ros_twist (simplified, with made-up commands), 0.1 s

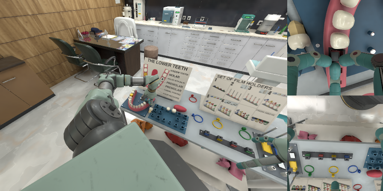R 436 -120 256, 0 0 -100, 0 100 0, 142, tips 0 -82 147, 71 41 147, -71 41 147. L 406 469 33, -4 16 -99, -67 73 14, 7, tips 0 16 133, 12 -8 132, -3 -2 130. Base. Head 54 46. Camera 73 67 647, 40 56 -72, 81 -58 0

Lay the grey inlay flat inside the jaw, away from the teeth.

right_twist: {linear: {x: 0.000, y: 0.000, z: 0.000}, angular: {x: 0.00, y: 0.00, z: 0.00}}
right_gripper: {position: 0.142}
right_thumb: {thumb_x: 0.000, thumb_y: 0.000, thumb_z: 0.000}
right_index: {index_x: 0.000, index_y: 0.000, index_z: 0.000}
right_middle: {middle_x: 0.000, middle_y: 0.000, middle_z: 0.000}
left_twist: {linear: {x: 0.002, y: 0.001, z: 0.008}, angular: {x: 0.00, y: 0.00, z: 0.00}}
left_gripper: {position: 0.000}
left_thumb: {thumb_x: 0.000, thumb_y: 0.000, thumb_z: 0.000}
left_index: {index_x: 0.000, index_y: 0.000, index_z: 0.000}
left_middle: {middle_x: 0.000, middle_y: 0.000, middle_z: 0.000}
cmd_vel: {linear: {x: 0.000, y: 0.000}, angular: {z: 0.00}}
head: {pan: 0.00, tilt: 0.00}
